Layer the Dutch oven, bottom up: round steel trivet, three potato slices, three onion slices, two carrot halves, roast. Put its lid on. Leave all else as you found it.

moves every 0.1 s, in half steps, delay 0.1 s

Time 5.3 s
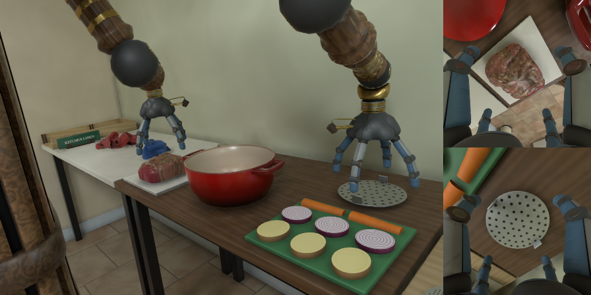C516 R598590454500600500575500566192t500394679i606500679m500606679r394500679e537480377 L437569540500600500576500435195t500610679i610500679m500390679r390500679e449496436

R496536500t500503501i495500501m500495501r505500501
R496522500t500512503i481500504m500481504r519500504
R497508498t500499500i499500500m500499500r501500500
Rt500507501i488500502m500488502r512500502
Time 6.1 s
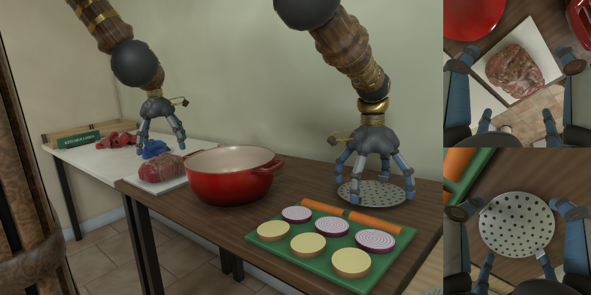C516 R598597454500600500575500566184t500398679i600500680m500601679r400500680e536478384 L437569540500600500576500435195t500610679i610500679m500390679r390500679e449496436

Rt500509500i492500500m500491500r508500500
Ri489500500m500488501r511500500
Rt500501500i496500500m500495500r504500500
Rt500496500i496500500m500501500r504500500
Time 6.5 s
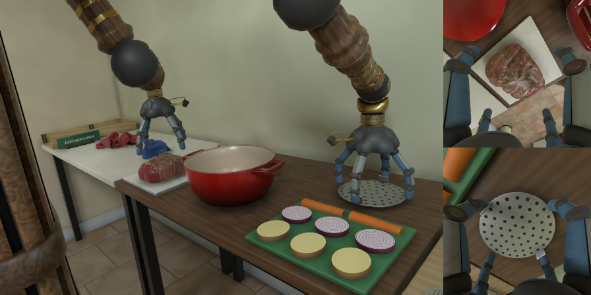C516 R598597454500600500575500566171t500404679i593500679m500595679r407500679e536478384 L437569540500600500576500435195t500610679i610500679m500390679r390500679e449496436

Rt500500501i497500501m500495501r503500501
Rt500507502i489500502m500486502r511500502
Rt500515502i480500501m500477502r520500501
Rt500515501i481500500m500478501r519500500
Rt500517500i485500499m500477500r515500499
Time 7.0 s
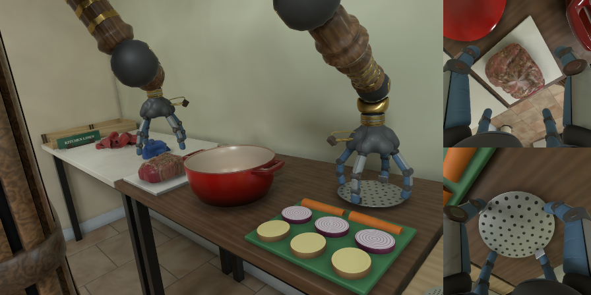C516 R598597454500600500575500566169t500403680i584500681m500592679r416500681e536478384 L437569540500600500576500435195t500610679i610500679m500390679r390500679e449496436

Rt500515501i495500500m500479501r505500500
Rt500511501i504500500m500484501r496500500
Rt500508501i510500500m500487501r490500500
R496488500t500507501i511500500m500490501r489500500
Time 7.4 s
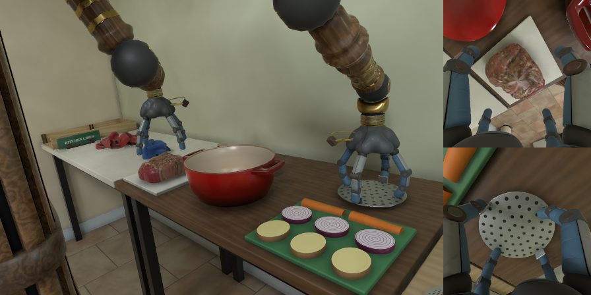C516 R598597454500600500575500566169t500404679i571500680m500592679r429500680e536478384 L437569540500600500576500435195t500610679i610500679m500390679r390500679e449496436

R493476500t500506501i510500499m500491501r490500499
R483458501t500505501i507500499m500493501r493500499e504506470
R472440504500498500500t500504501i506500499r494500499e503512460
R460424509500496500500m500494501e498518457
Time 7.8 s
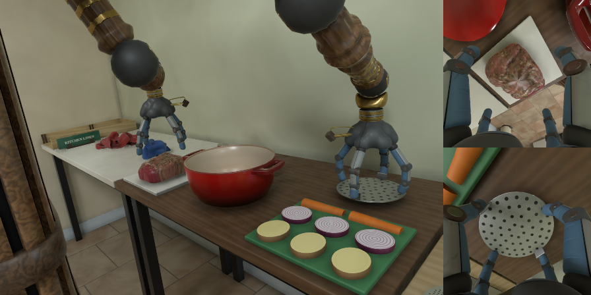C516 R597593454500600500575500566170t500404679i583500680m500593679r417500680e536480379 L437569540500600500576500435195t500610679i610500679m500390679r390500679e449495436

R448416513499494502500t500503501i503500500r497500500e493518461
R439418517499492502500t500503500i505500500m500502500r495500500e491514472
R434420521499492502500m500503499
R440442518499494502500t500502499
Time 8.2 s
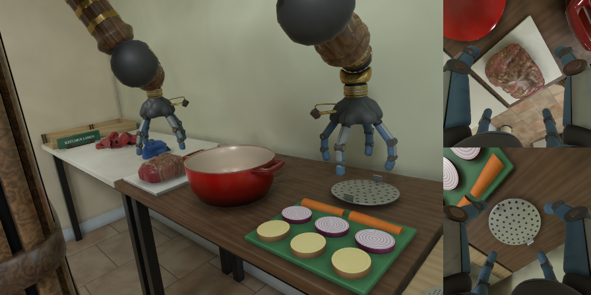C516 R587575457501600501572499569161t500407680i587500679m500588680r413500679e534485368 L437569540500600500576500435195t500610679i610500679m500390679r390500679e449496436

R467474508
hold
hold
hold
